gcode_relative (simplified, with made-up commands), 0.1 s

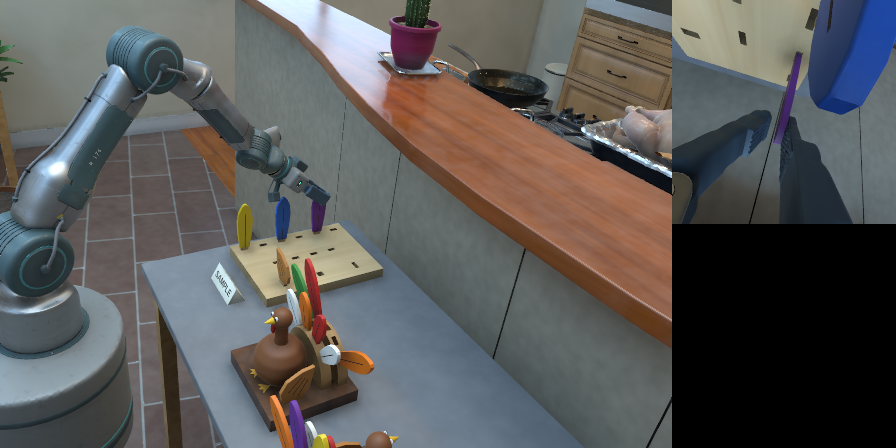R 728 -224 140, 65 -41 -64, 54 84 0, 18. Base. Camera -542 -868 912, 78 36 -52, 47 -88 9

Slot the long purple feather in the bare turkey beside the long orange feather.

G91 G1 X-0.4 Y-0.6 Z0.0 A0.0 B0.0 C0.0 S0.0
